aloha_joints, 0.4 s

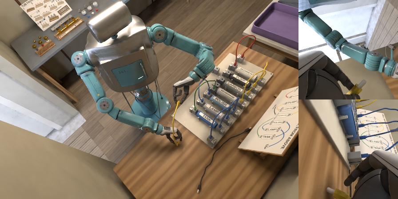R joints 66 -4 -98 48 51 -6 -22, 577 145 38, 61 17 -77, 1 97 23, 17, tips 15 24 124, 15 70 125, 6 44 74. L joints 34 52 -6 115 107 -74 -105, 459 213 326, 72 -45 -53, 53 85 0, 3, tips 15 -34 124, 16 -59 126, 7 -45 63. Torso joints 361. Base. Camera 861 110 1147, -50 -4 -87, 26 94 -20
[0.586, 0.905, -0.113, 2.010, 1.875, -1.293, -1.832, 0.03, 0.015, -0.034, 0.124, 0.016, -0.059, 0.126, 0.007, -0.045, 0.063, 1.147, -0.066, -1.704, 0.836, 0.895, -0.102, -0.389, 0.18, 0.015, 0.024, 0.124, 0.015, 0.070, 0.125, 0.006, 0.044, 0.074, 0.361, 0.000, 0.000, 0.000]

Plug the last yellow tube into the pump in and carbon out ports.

[0.586, 0.904, -0.113, 2.009, 1.876, -1.293, -1.834, 0.00, 0.016, -0.051, 0.118, 0.018, -0.042, 0.119, 0.007, -0.045, 0.063, 1.222, -0.130, -1.916, 0.732, 1.061, 0.005, -0.337, 0.18, 0.015, 0.024, 0.124, 0.015, 0.069, 0.125, 0.006, 0.043, 0.074, 0.361, 0.000, 0.000, 0.000]
